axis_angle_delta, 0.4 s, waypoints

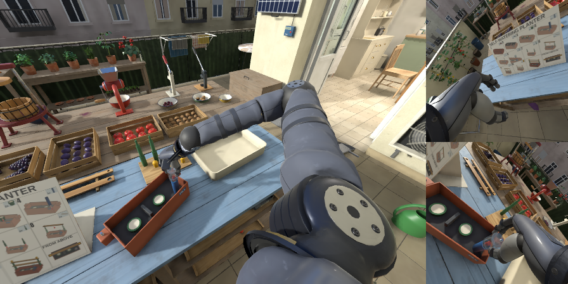R 508 -243 183, -1 0 -100, 96 26 0, 29, tips 15 23 124, 24 67 125, 7 68 126, -10 42 56, -22 41 51. L 392 431 338, 0 0 -100, -100 -10 0, 58, tips 15 -10 125, 23 -83 125, 6 -83 125, -10 -40 66, -22 -39 59. Base. Head -46 40. Camera 109 -61 682, 53 -55 -65, -72 -69 0

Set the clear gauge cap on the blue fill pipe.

right position: 0.0 0.0 -1.0; gripper: 1.5; thumb: 0.1 1.4 -0.3; index: -0.1 -0.7 -0.2; middle: 0.0 -0.7 -0.2; ring: 0.0 0.0 0.0; little: 0.0 0.0 0.0
left position: 0.0 0.0 0.0; gripper: 5.8; thumb: 0.0 0.0 0.0; middle: 0.0 0.0 0.0; ring: 0.0 0.0 0.0; little: 0.0 0.0 0.0
base: 0.0 0.0 0.0
